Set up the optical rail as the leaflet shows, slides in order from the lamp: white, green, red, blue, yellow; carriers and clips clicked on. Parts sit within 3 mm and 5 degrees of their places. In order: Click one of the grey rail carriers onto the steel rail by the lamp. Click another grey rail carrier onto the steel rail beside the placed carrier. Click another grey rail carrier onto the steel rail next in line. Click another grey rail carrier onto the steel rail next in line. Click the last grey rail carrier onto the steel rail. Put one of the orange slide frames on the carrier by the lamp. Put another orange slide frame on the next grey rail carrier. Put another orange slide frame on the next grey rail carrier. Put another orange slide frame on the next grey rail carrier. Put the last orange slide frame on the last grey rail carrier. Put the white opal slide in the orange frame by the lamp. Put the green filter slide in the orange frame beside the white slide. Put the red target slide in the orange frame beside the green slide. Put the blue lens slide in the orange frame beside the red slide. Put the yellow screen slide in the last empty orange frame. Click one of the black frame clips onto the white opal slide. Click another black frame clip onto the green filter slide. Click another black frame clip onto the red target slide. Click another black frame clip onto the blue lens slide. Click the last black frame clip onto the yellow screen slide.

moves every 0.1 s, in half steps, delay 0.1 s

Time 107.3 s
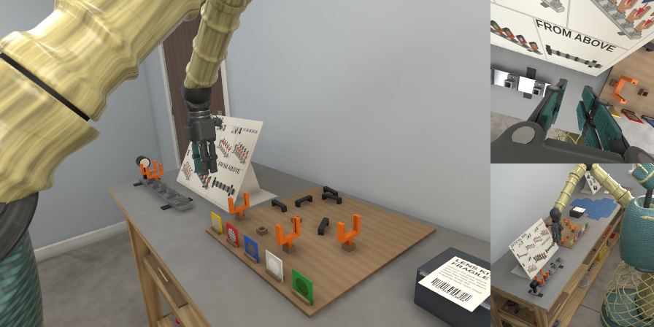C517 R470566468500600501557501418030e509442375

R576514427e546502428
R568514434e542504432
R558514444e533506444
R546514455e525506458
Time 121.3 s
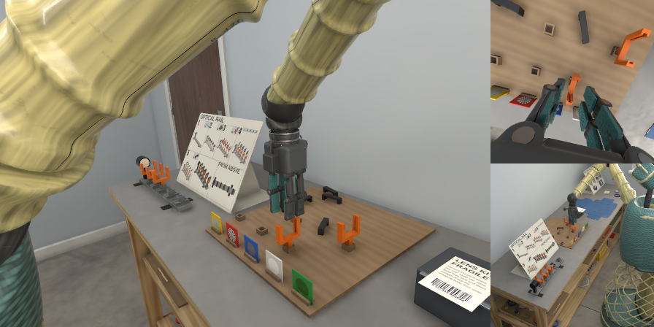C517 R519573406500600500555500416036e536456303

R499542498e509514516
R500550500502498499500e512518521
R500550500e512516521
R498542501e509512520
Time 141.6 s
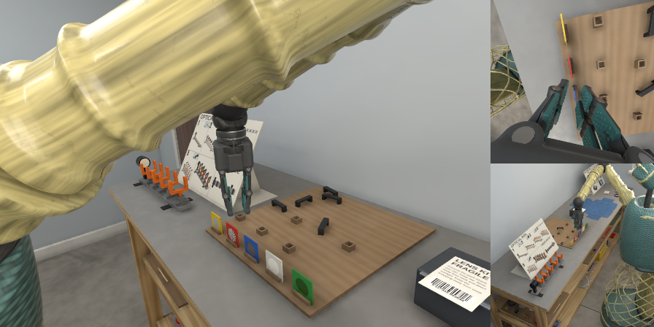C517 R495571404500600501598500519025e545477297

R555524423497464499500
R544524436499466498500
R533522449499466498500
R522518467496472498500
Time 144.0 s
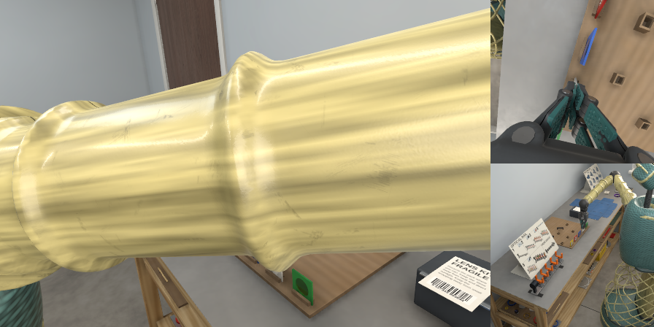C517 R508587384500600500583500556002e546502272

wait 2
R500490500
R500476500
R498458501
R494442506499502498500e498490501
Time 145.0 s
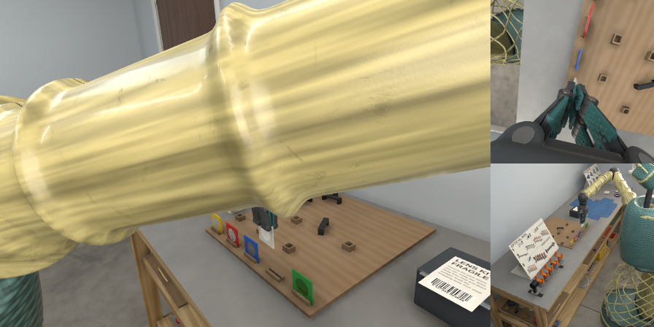C517 R503567392501600500588500547002e545486281

R443472578500522500500e492400615
R440480585501522502500e487414623
R439488590501524502500e482422625
R436494589501524502500e475434627
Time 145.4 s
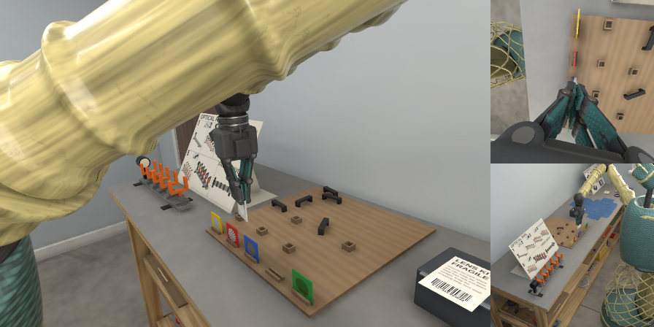C517 R490562410501600499595500532002e541465309

R436496589503524501500e471444622
R437496591503524501500e465452621
R438496588501522502500e461462614
R438496588501524502500e458468612
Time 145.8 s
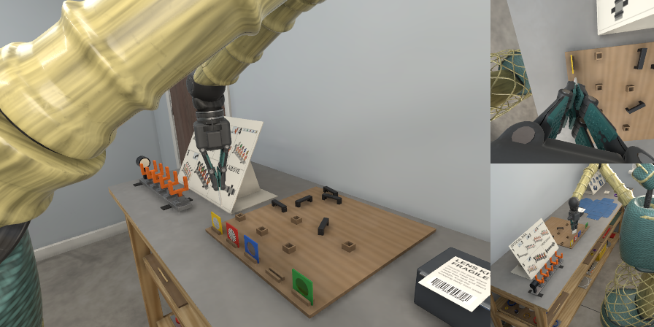C517 R476561429501600499599500514002e533454336

R437496591503524501500e454472609
R437498591503524501500e451476604
R438498588503524501500e448482599
R439496590503524501500e444486596
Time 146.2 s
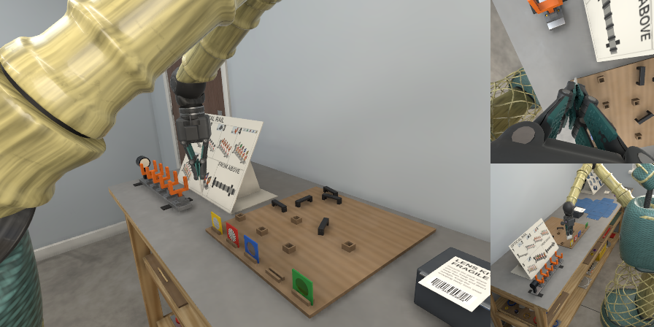C517 R463560449500600499600500496002e522448360

R437496591501524502500e443490594
R437496591501524502500e441494591
R439498590502524499500e437496587
R439498590502524499500e435500583
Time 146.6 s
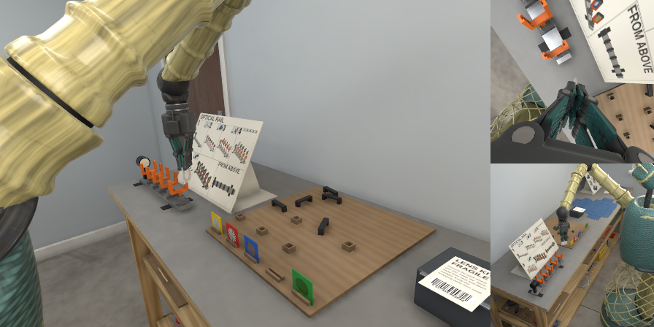C517 R449559469500600499598500478002e508446381

R438496588503522501500e436504578
R438496588503522501500e435508576
R440498589502524499500e431510574
R439496590502524499500e429514570
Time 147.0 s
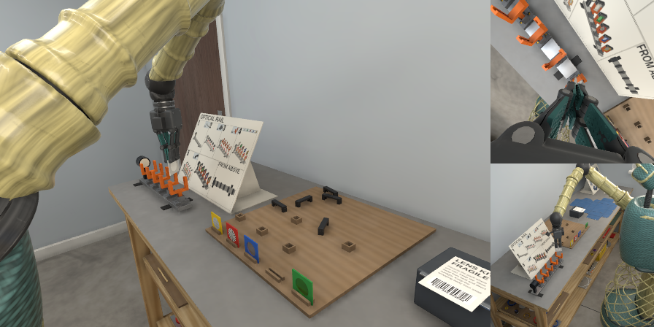C517 R435558488500600499592500461002e493448398

R439498590503524501500e430518567
R439498590503524501500e427520567
R439496590502524499500e425524563
R439496590502524499500e423528562
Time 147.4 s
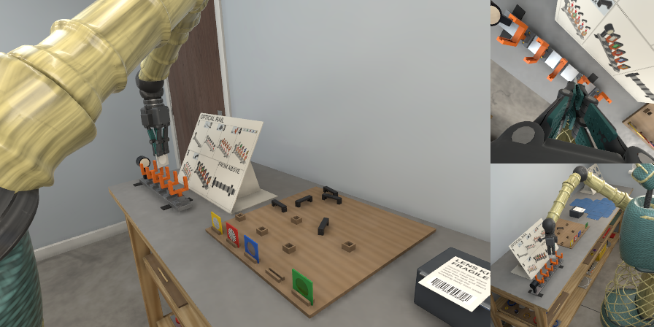C517 R421557508500600499583500445002e477453413

R438498588502522499500e421532559
R439500587503522501500e420536557
R441500586503524501500e421542554
R445502584502524499500e420546550
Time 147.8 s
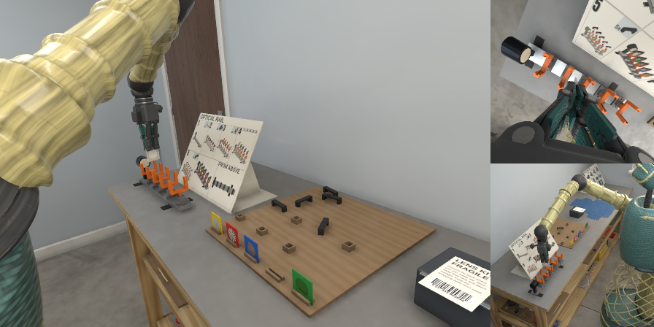C517 R408556527499600499573500431002e460461426

R453504571502524499500e430544542
R463508553502524499500
R479508535502518499500
R490510519503512501500
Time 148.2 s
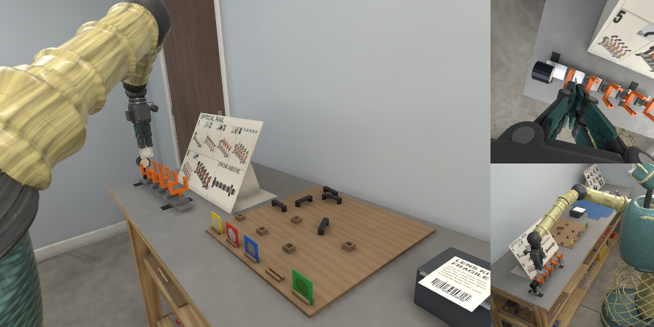C517 R399558539500600499560499420002e446470433

R498506508503508501500
R501504502
hold
hold
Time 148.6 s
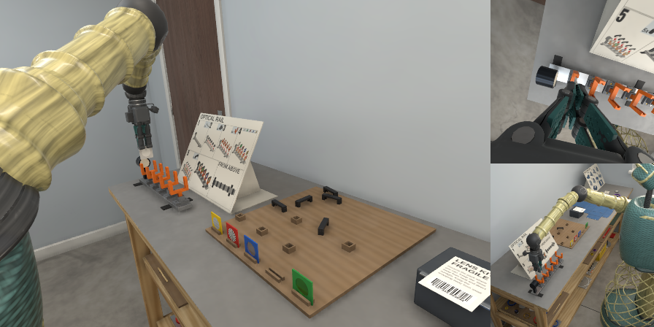C517 R399559540499600500557500418002e445470434

hold
hold
hold
R501500497
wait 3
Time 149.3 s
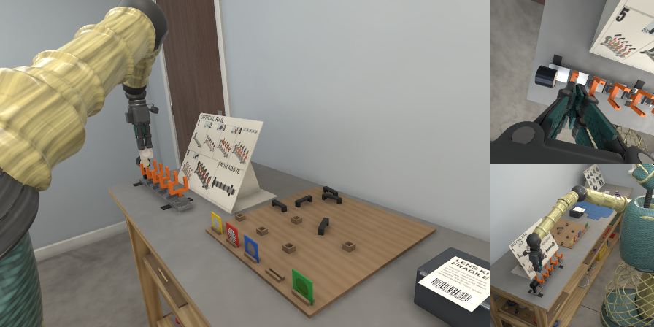C517 R399559540499600500557500418002e446470434

hold
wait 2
R503504501497500506500
R505510504495500515500
R507514505490500519500
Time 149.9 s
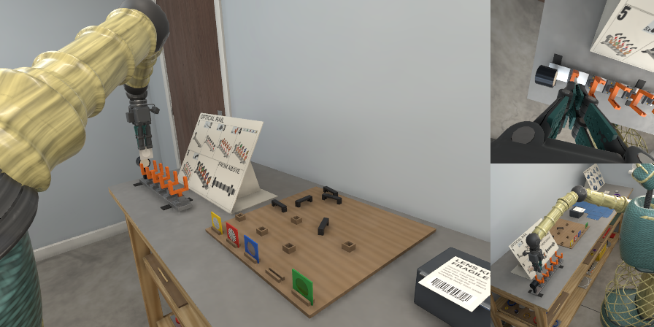C517 R399560540494600498557502418002e448473434

R509514504489500518500
R504512502
R498508501
R500506500500500500500
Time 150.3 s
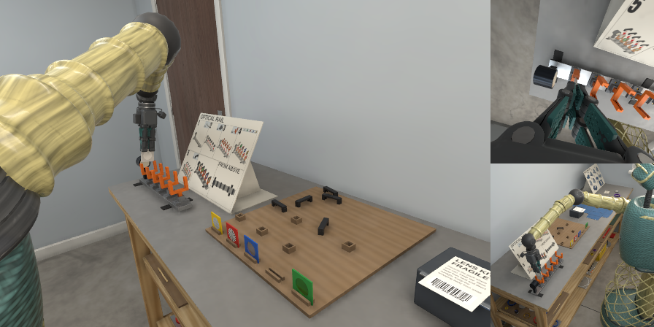C517 R400563541487599493557502418002e451478436

hold
R502502499505500493500
R495502496510500485500
R489502493511500482500e482470492
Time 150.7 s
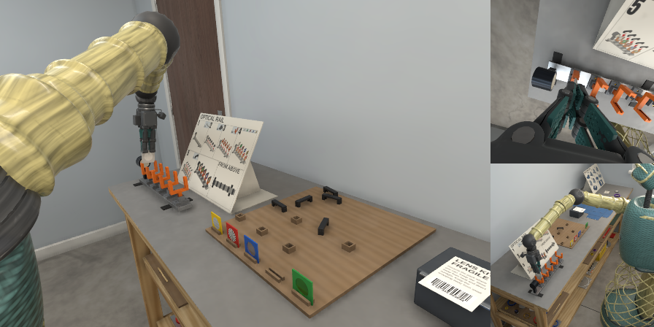C517 R400564541491600496557502418002e449475435

R490504494512500484500
R495506496
R499504498502500496500
R500502500
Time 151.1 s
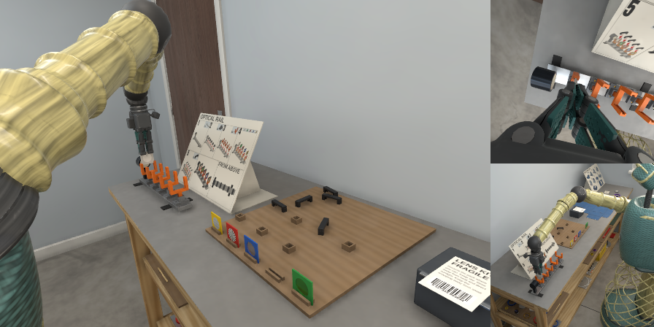C517 R399565540499600502558502418002e447472434

hold
hold
hold
R499512498
R499524498
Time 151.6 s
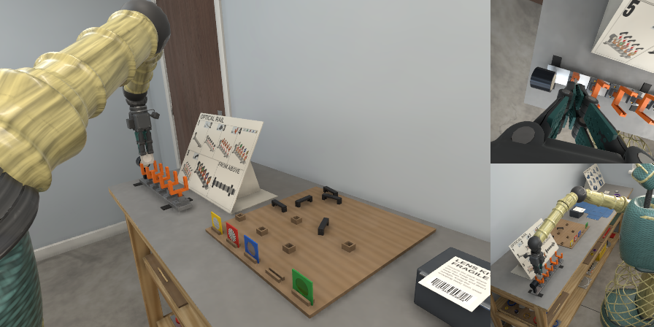C517 R399565540499600502558502418002e447472435

R500530500
R500526500
R500520500
R499516498
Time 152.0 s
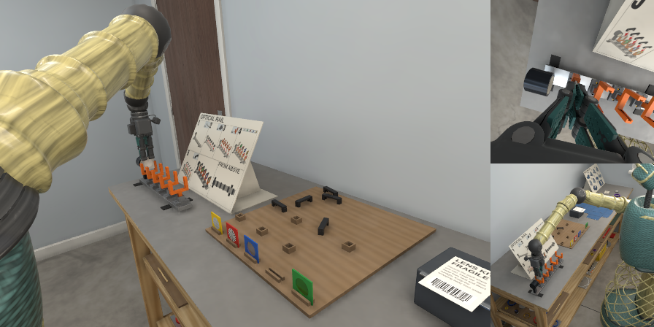C517 R399571540499600502558502418002e446474436

hold
hold
R500504500
hold
hold
